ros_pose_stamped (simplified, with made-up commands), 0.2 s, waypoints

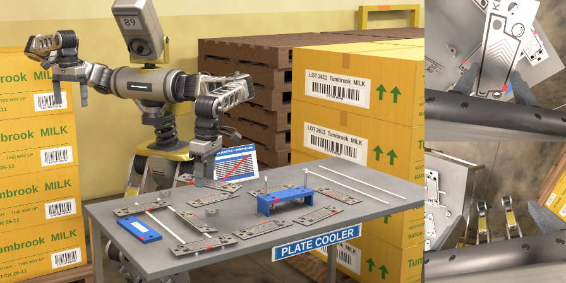R 397 -69 328, 0 0 -100, 0 -100 0, 110. L 486 516 167, 1 -6 -100, 100 7 0, 57. Base. Camera 1738 1299 658, -83 -50 -25, -51 86 -2
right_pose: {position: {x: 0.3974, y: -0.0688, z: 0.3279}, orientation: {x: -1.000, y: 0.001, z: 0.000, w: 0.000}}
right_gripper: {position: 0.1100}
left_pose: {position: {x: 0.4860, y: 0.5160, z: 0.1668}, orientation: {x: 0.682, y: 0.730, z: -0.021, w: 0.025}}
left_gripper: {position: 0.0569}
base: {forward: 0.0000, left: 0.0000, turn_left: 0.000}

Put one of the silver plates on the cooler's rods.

right_pose: {position: {x: 0.3975, y: -0.0691, z: 0.3279}, orientation: {x: -1.000, y: 0.001, z: 0.000, w: 0.001}}
left_pose: {position: {x: 0.4602, y: 0.5268, z: 0.1668}, orientation: {x: 0.656, y: 0.754, z: -0.019, w: 0.024}}
left_gripper: {position: 0.0390}
base: {forward: -0.0001, left: 0.0000, turn_left: 0.000}
